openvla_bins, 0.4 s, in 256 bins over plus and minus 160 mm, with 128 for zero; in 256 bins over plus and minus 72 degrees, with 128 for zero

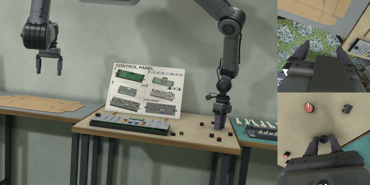R 403 169 1548, -7 98 16, 66 -8 75, 41. L -446 -101 1537, -8 98 16, 99 9 -5, 94. Base. Camera 401, 8 -98 -16

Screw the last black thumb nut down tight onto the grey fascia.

128 128 128 128 128 128 2 128 128 128 128 128 128 255 128 128 128
